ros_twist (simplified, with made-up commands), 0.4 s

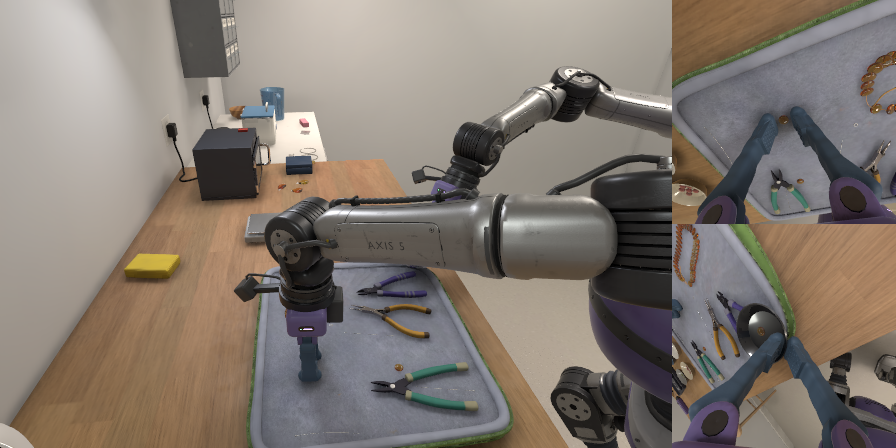R 443 276 63, 12 45 -88, -23 -85 -47, 3. L 456 613 32, 1 0 -100, 65 -76 1, 18. Camera 184 890 465, 55 -68 -48, -78 -63 -1

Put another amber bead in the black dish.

right_twist: {linear: {x: 0.000, y: 0.000, z: 0.000}, angular: {x: 0.00, y: 0.00, z: 0.00}}
right_gripper: {position: 0.000}
left_twist: {linear: {x: 0.000, y: 0.000, z: -0.005}, angular: {x: 0.00, y: 0.00, z: 0.00}}
left_gripper: {position: 0.009}
